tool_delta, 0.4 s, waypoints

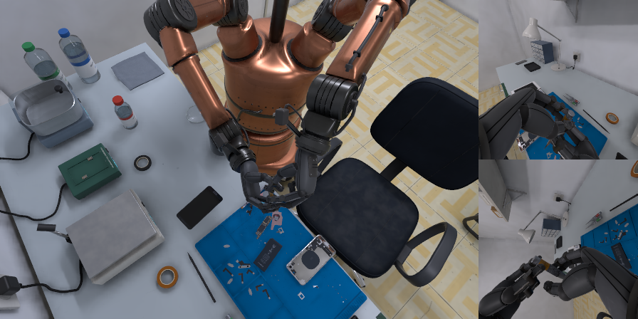R 97 542 199, 74 -49 -46, -17 53 -83, 21, tips 13 22 104, 20 56 105, 6 56 105, -9 34 55. L 84 515 190, -65 74 -17, -35 -9 93, 8, tips 13 -25 105, 21 -44 106, 5 -45 105, -9 -36 49. Camera 793, 3 88 47, 100 -3 0

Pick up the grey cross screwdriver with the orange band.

R503502489500481482501t500500500i500500500m500500500r500500500 L500500500500500500492t502490497i498507497m500502499r500501501
